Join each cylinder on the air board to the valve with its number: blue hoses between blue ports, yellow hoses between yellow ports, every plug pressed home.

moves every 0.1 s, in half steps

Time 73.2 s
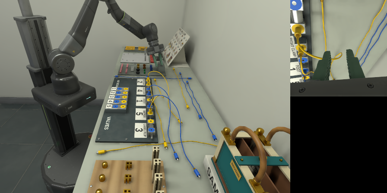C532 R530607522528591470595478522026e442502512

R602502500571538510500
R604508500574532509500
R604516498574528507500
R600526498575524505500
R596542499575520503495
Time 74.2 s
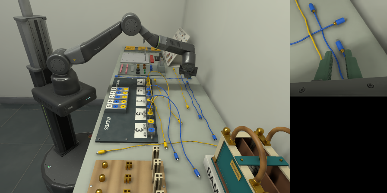C532 R579627523524571566594500466021e482539487

R502526513502500500505
hold
hold
hold
R498498502
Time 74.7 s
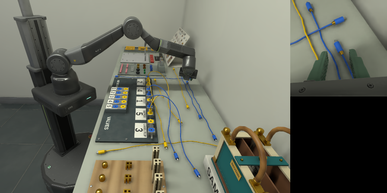C532 R580630525524571567594500466036e484542488

hold
hold
hold
hold
R502512513500502498500
R505524525
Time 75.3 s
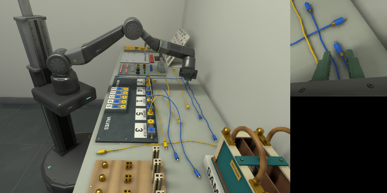C532 R580632527524571566594500466026e484543488

R507530534
R508528532500502500500
R504526521
R500522510
R500514502
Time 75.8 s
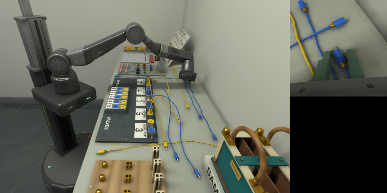C532 R582640533525571566594500465026e486550492

R498508500
hold
R498504500
R498504500500500500473
hold
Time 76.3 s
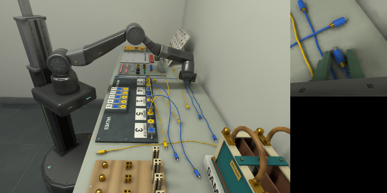C532 R582640533525570567594500465026e486550492

hold
hold
hold
hold
hold
hold
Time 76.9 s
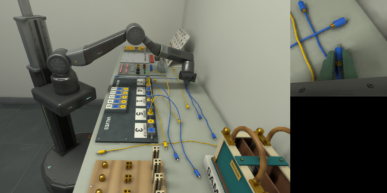C532 R582640533525570567594501465012e487551492

R496488497
R491466494496500497500
R474432489492500498500
R453406480482498498500
R440398474464494495500
